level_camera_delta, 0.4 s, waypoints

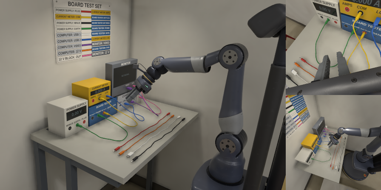R -46 396 1113, -65 75 -14, -22 -1 98, 19. Base. Camera 569, 2 32 95, 100 -6 0

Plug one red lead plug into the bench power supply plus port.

R482518367500448500498 B500500500
